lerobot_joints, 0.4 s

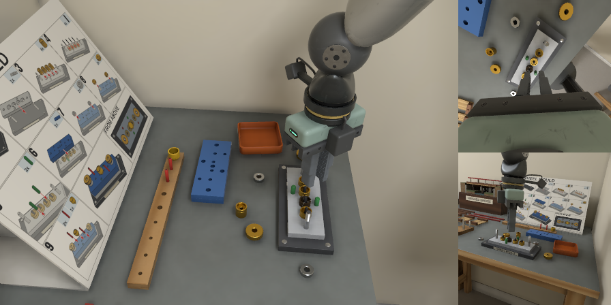R joints 34 28 14 117 -12 35 42, 454 -172 79, 0 -1 -100, -81 -58 0, 17. Torso joints 557. Base. Camera 546 321 532, 7 -76 -64, -100 -9 0
{"j1.pos": 33.9, "j2.pos": 28.4, "j3.pos": 13.8, "j4.pos": 117.3, "j5.pos": -11.7, "j6.pos": 35.4, "j7.pos": 42.2, "grip.pos": 15, "t1.pos": 556.6, "forward.pos": 0.0, "left.pos": 0.0, "turn_left.pos": 0.0}

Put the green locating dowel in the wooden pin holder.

{"j1.pos": 43.4, "j2.pos": 31.5, "j3.pos": 25.6, "j4.pos": 120.3, "j5.pos": -24.5, "j6.pos": 33.1, "j7.pos": 6.7, "grip.pos": 15, "t1.pos": 555.8, "forward.pos": 0.0, "left.pos": -0.1, "turn_left.pos": 0.0}
